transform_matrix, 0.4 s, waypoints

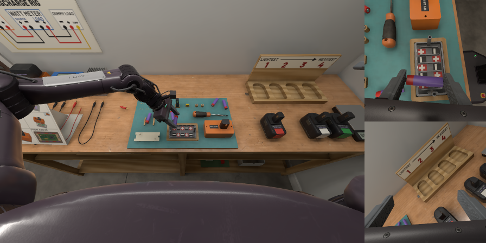R 400 -517 1286, 80 -21 -56, -49 -77 -41, 110. L 470 31 988, -6 -52 -85, -99 14 -1, 64. Base. Head 0 58. Camera 124 -1 1528, 53 0 -85, 0 -100 0
right matrix: 0.342 -0.488 0.803 0.400 -0.599 -0.772 -0.214 -0.517 0.724 -0.408 -0.557 1.286; gripper: 0.110
left matrix: -0.123 -0.990 -0.064 0.470 -0.840 0.138 -0.525 0.031 0.529 -0.011 -0.849 0.988; gripper: 0.064
base: 0.000 0.000 0.000
head: -0.003 1.012

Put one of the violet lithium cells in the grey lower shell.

right matrix: 0.342 -0.488 0.804 0.400 -0.599 -0.772 -0.214 -0.517 0.725 -0.408 -0.556 1.286
left matrix: -0.005 -1.000 -0.006 0.452 -0.773 0.008 -0.635 -0.004 0.635 0.002 -0.773 0.948; gripper: 0.058
head: -0.006 1.011
